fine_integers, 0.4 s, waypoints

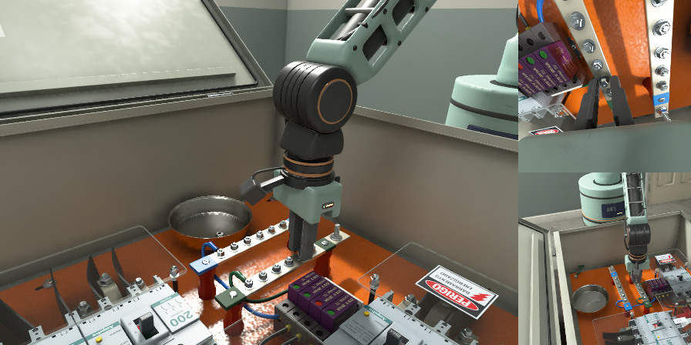R 718 -60 695, 0 0 -100, -17 -99 0, 15. Camera 1042 218 1005, -61 -69 -39, -76 65 2
71769,-6003,69494,-31293,2691,-52,1526

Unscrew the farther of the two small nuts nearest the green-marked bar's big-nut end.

71758,-6021,69756,-26168,17407,-38,1526
